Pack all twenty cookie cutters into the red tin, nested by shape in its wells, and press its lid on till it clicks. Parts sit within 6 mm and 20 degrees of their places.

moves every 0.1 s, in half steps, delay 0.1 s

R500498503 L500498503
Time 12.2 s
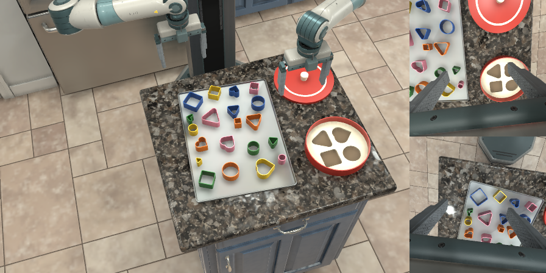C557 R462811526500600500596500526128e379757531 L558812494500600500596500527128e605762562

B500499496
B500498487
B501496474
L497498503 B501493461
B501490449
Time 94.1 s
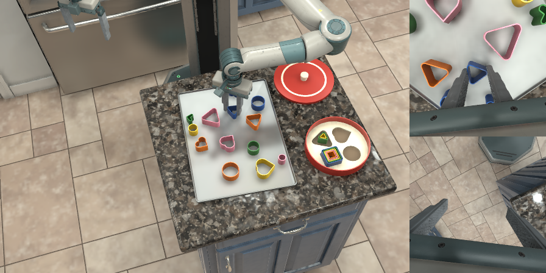C557 R378811561500600500594500467128e312757613 L502862508500600500409500541039e584792530

L503426500
L514424497500496500500
L528438491500490500500e517468508
L555460481501482499500e534474522
L579474468500474500500e550480538
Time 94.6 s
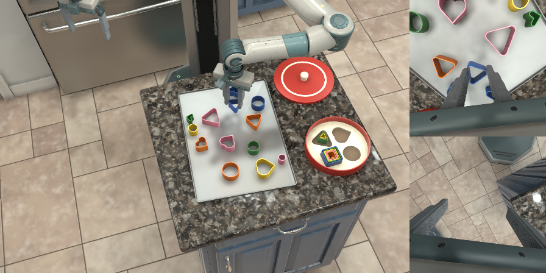C557 R378811561500600500594500467128e312758613 L504850507500600500408500539039e586787531

L603484458500470500500e559484549
L621490450500468500500e564484557
L629494447499468499500
L632496444499468499500
L632496444499468499500
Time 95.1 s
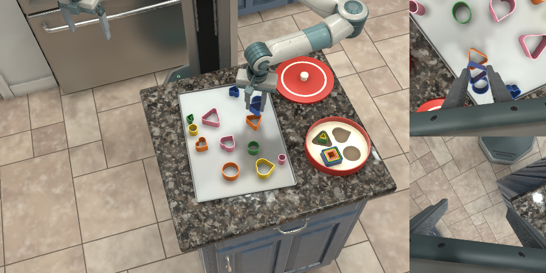C557 R378811561500600500594500467128e312758613 L525847499499600501402499520039e598783541

L635498444499468499500
L635498444499468499500
L635500444499468499500
L634502446499470499500
L631506446499470499500
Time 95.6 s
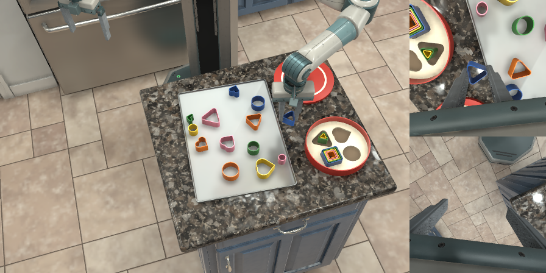C557 R378811561500600500594500467128e312758613 L552847487499600501400499497039e608781551

L618510453499470499500
L601514459499472499500
L573516471497478497500
L549514481497486497500
L525508491499492499500
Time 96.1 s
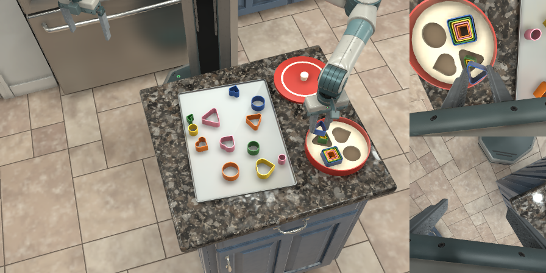C557 R379811561500600500594500467128e312758613 L576850477499600501403499477039e610781555

L511502497
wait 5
L497496503
hold
hold
L496506504
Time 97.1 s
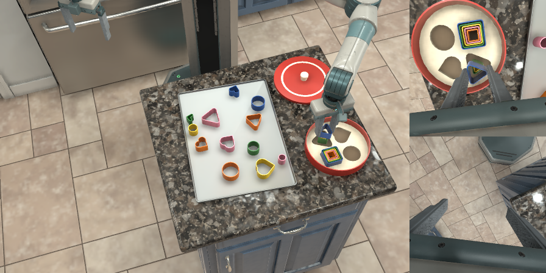C557 R378811561500600500594500467128e312758613 L579851475499600500404500474039e610781555

L496516504
L496528504
L497536503
L497540503e494506492
L497538503e494504492
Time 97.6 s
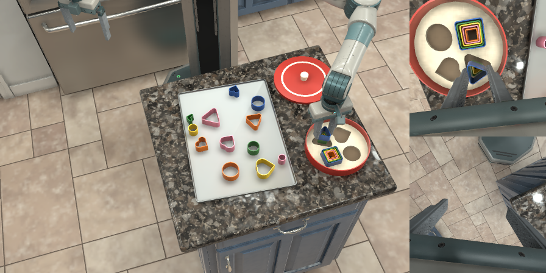C557 R378811561500600500594500467128e312758613 L578855476500600500404500474039e610782555

L497530503
L499522501
hold
L500504503
hold
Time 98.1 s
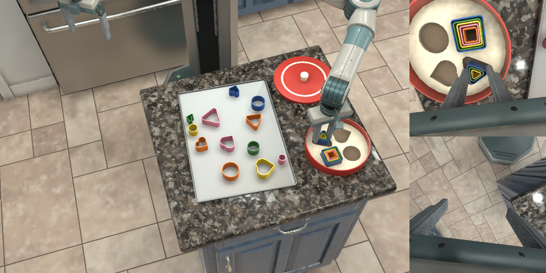C557 R378811561500600500594500467128e312758613 L578862475499600500404500474039e610783554

hold
L500500503500500500510
L500500503500500500506
hold
L497494503
L497484503
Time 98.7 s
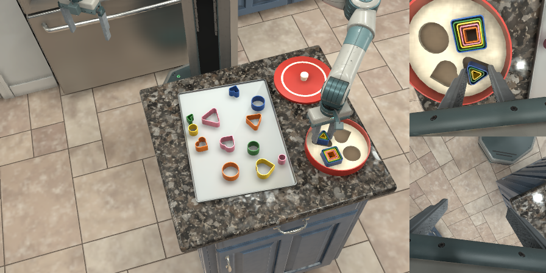C557 R378811561500600500594500467128e312758613 L578862475499600500404500474045e609783554

L497460503
L497436503
L489428506499504499500
L475436512500512500514
L451452522500520500500
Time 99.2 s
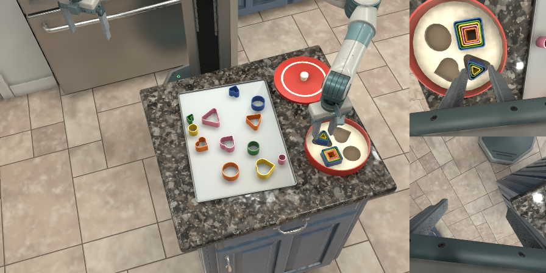C557 R378811561500600500594500467128e312758613 L578854476499600500403500474045e610781555

L430466529500526500500
L407478535500530500500
L393484541501532499500
L383490545501534499500
L379494547500534500500
